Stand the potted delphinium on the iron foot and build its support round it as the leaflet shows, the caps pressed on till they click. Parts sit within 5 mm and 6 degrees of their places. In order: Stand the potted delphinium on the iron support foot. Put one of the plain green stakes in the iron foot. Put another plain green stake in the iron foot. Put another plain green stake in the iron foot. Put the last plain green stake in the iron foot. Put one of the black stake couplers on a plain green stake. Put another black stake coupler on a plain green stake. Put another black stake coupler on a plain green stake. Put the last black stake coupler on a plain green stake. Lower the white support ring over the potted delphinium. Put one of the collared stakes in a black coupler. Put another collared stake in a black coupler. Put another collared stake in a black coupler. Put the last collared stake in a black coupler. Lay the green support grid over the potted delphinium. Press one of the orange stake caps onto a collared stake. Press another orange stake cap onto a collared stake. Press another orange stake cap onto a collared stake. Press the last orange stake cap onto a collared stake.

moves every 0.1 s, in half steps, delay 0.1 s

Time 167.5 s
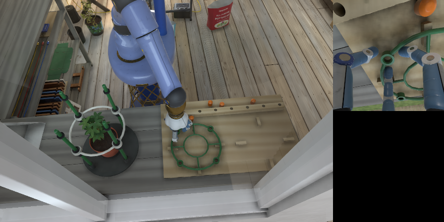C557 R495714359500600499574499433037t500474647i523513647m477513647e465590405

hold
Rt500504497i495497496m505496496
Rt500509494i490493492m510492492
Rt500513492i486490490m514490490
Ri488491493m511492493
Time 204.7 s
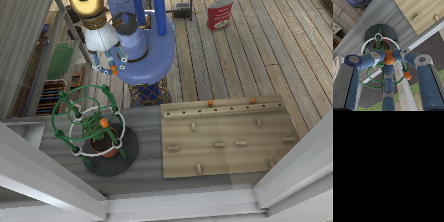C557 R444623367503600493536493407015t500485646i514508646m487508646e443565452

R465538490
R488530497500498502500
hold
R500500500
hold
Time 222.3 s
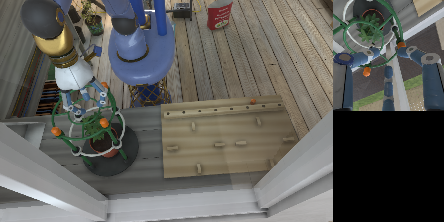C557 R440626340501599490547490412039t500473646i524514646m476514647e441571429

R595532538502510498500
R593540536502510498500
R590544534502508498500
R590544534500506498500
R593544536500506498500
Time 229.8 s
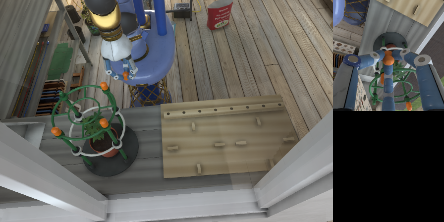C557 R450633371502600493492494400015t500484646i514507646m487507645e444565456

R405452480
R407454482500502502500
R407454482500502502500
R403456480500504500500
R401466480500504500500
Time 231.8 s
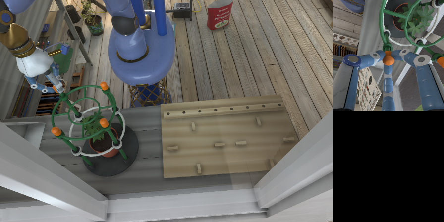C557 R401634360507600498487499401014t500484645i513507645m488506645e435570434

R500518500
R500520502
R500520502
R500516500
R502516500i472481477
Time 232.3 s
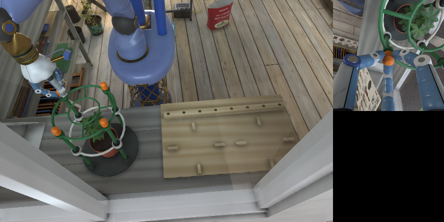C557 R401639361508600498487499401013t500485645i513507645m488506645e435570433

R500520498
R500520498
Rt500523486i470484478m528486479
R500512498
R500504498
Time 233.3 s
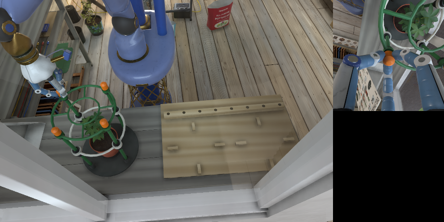C557 R401638360508600498487499401013t500485645i514508645m489505644e435570434

hold
Rm520490487
hold
R500502500
R500506500
R500510500t500510495i486492492m513494493
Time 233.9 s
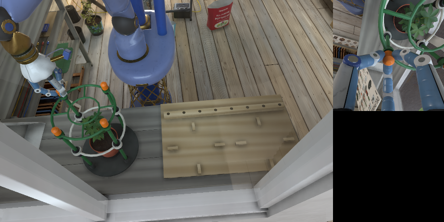C557 R401639360508600498487499401014t500484646i514507646m488505645e435570433

Rt500502499i497498499m502499499
Rt500499500i501500500m499500500
Rt500499500i501501500m499501500
Rt500498500i501501500m499501500
Rt500498500i502501500m498501500
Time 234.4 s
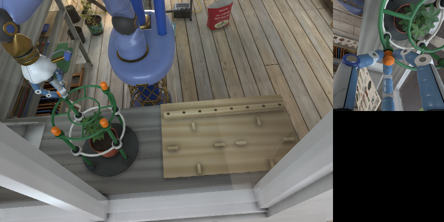C557 R401640360508600498487499401018t500482646i516509646m486506645e435570433

Rt500493500i506503500m493505501
Ri506504500m493505501
Ri504503500m494505501
Rt500498501
R500494500
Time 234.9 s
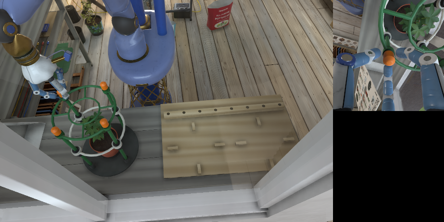C557 R401640360508600498487499401033t500475646i521512646m479511646e435570433

R500478500
R498460502t500495500i505503500m495503500
R492446505t500490499i509505500m491506500
R481438511t500485499i513508500m487508500
R463436522t500487500i512507500m488507500
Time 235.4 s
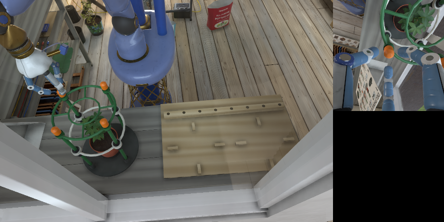C557 R400630361507600498487499401047t500468646i527516646m473516646e434570434

R448442531
R436458538
R436472536
R452482529
R471490518
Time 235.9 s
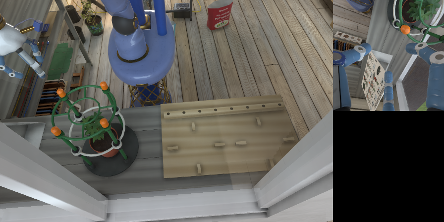C557 R385618370508600498487499401069t500457647i537521646m463521646e430570434

R488496507
hold
hold
R500500500
hold
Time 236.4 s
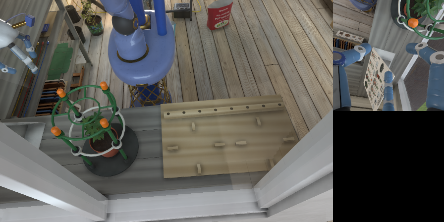C557 R383617371508600498487499401070t500457647i537522646m463521646e429571434

hold
hold
hold
hold
hold
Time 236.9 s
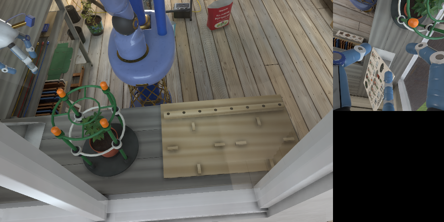C557 R383617371508600498487499401070t500457647i537522646m463521646e429571434

done
